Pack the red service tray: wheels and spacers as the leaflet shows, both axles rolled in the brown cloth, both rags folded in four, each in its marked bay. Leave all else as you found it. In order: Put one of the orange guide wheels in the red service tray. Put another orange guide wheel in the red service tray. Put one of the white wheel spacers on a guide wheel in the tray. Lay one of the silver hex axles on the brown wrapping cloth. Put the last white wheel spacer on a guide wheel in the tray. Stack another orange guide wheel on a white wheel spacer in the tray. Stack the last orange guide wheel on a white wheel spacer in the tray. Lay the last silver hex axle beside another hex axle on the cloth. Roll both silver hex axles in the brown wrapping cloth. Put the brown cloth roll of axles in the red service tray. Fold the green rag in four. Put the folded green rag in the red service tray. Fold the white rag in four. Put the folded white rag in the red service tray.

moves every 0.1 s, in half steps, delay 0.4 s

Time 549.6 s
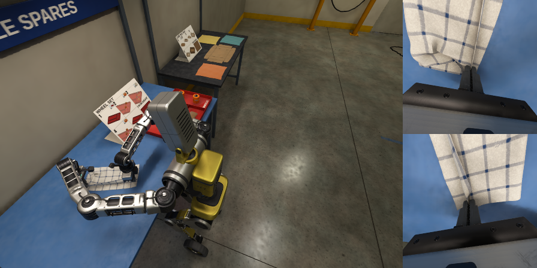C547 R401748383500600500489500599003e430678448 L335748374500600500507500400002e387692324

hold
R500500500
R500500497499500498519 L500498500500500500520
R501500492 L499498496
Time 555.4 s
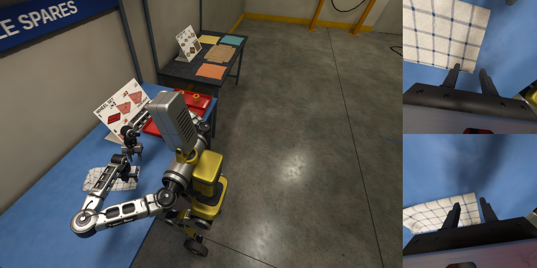C547 R400739411501598478600500505045e445670477 L401741379500600504600500504045e393683305

L498526501
L500522500
L500514500500500500500
L500508500
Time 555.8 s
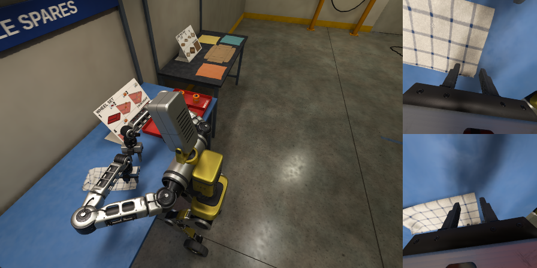C547 R400739411501598478600500505045e445670477 L400746380496600500600504504045e391684308

hold
hold
hold
L500502500
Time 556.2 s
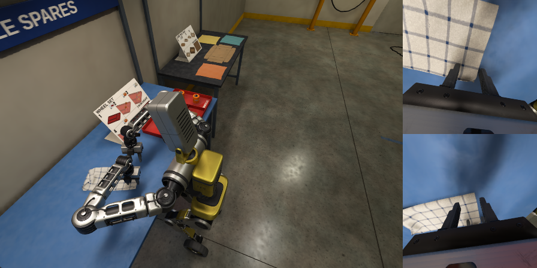C547 R400739411501598478600500505045e445670477 L400750380496600500600504504045e391686309

L500506500
L500508500
L500504500
hold
L500502500
L500504500
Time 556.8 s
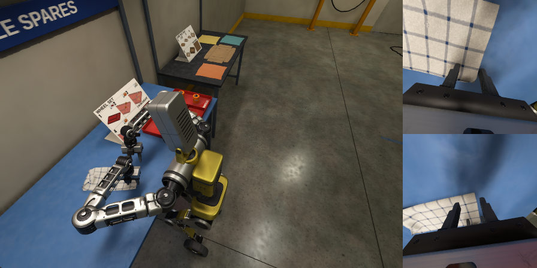C547 R400739411501598478600500505045e445670477 L400751380495600500600505504045e391687309

hold
L500506500
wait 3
L497504500498500501487
L490504500
L487504500500500503500
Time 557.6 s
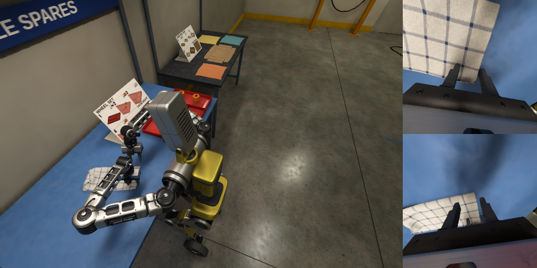C547 R400739411501598478600500505045e445670477 L400751380496600500600504504045e391687309

L492504499
hold
hold
hold
